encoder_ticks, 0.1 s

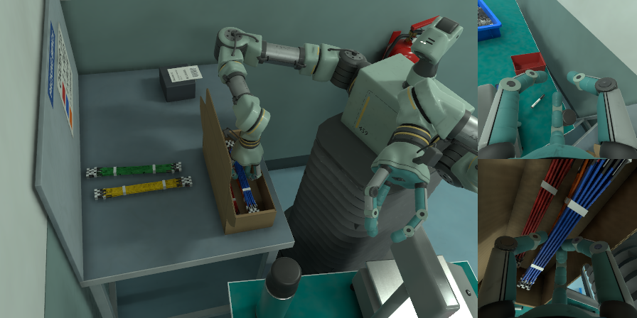R joints 98 41 -101 118 -118 99 64, 434 -172 57, 0 0 -100, -95 32 0, 20, tips 0 -26 145, 7 12 140, -7 12 140. L joints 147 38 -107 108 -151 126 -3, 525 296 492, 75 49 -45, 66 -43 62, 36, tips 0 26 147, 23 -13 147, -22 -13 147. Torso joints 268. Base. Camera 969 442 1077, -41 -50 -76, -83 55 9
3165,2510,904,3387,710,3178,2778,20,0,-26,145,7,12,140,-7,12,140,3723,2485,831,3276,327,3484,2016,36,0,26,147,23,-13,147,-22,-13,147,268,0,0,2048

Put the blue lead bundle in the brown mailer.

3141,2509,897,3391,689,3161,2794,5,0,1,132,-5,-6,128,7,-6,127,3723,2485,831,3276,327,3484,2016,36,0,26,147,23,-13,147,-23,-13,147,268,0,0,2048
